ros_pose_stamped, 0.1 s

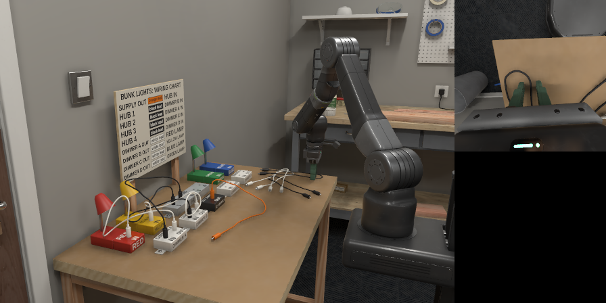R 358 -427 13, 0 -1 -100, -5 100 -1, 24. Base. Camera 81 1183 567, 37 -89 -27, -92 -38 -1
pose: {position: {x: 0.3580, y: -0.4270, z: 0.0127}, orientation: {x: 0.025, y: -1.000, z: 0.003, w: 0.002}}
gripper: {position: 0.0242}
base: {forward: 0.0000, left: 0.0000, turn_left: 0.000}

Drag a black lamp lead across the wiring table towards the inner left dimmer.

pose: {position: {x: 0.3575, y: -0.4266, z: 0.0130}, orientation: {x: 0.025, y: -1.000, z: 0.003, w: 0.002}}
gripper: {position: 0.0002}
base: {forward: 0.0001, left: -0.0002, turn_left: 0.000}
